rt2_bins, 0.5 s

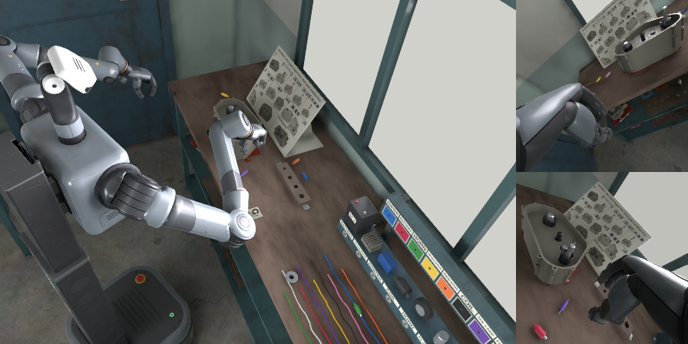R 602 -108 177, 0 1 -100, 100 9 0, 50, tips 16 13 124, 27 80 125, 6 80 125, -13 40 66. L 500 399 173, 1 -1 -100, -98 17 -1, 22, tips 17 -27 124, 25 -66 124, 6 -66 125, -13 -40 66. Base. Camera -209 -885 1303, 49 45 -75, 71 -70 5

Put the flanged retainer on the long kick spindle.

0 86 47 108 127 127 150 122 128 128 128 128 128 128 128 128 128 128 128 128 128 128 128 128 128 128 194 128 128 128 128 128 128 128 128 128 128 128 128 128 128 128
